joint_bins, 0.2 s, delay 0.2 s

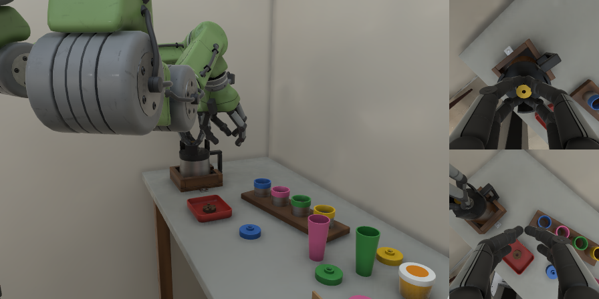R joints -29 -20 86 46 139 106 -111, 543 22 1037, 42 8 -90, 27 -96 4, 1, tips 18 -8 147, 18 9 146, -18 31 147, -18 -31 147. L joints 0 14 76 2 37 -113 149, 600 202 983, 0 0 -100, 38 -92 0, 0, tips 19 6 147, 18 -8 148, -18 -8 147, -18 7 147. Torso joints 795. Base. Camera -177 -555 1258, 74 61 -27, 63 -77 0

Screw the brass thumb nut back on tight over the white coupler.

128 128 128 128 128 128 128 1 128 128 128 128 128 128 128 128 128 128 128 128 128 125 123 140 132 121 48 0 128 125 127 128 131 126 128 131 127 128 125 127 128 128 128 128
